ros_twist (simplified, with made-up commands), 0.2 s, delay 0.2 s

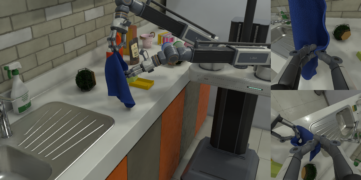R 659 -497 329, 52 12 -85, 80 -42 43, 0, tips 0 0 143, 12 1 146, -12 12 147. L 623 -461 192, 43 -79 -43, -90 -41 -16, 0, tips 0 5 146, 12 -6 147, -12 -5 147. Camera 1762 197 766, -79 -42 -45, -47 88 0

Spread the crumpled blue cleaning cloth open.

right_twist: {linear: {x: 0.119, y: -0.128, z: -0.072}, angular: {x: 0.01, y: -0.30, z: -1.18}}
right_gripper: {position: 0.000}
right_thumb: {thumb_x: 0.000, thumb_y: 0.025, thumb_z: -0.020}
right_index: {index_x: 0.000, index_y: -0.026, index_z: -0.015}
right_middle: {middle_x: 0.000, middle_y: -0.020, middle_z: -0.010}
left_twist: {linear: {x: 0.149, y: 0.054, z: 0.113}, angular: {x: 0.47, y: -0.73, z: 0.13}}
left_gripper: {position: 0.000}
left_thumb: {thumb_x: 0.000, thumb_y: 0.000, thumb_z: 0.000}
left_index: {index_x: 0.000, index_y: 0.000, index_z: 0.000}
left_middle: {middle_x: 0.000, middle_y: 0.000, middle_z: 0.000}
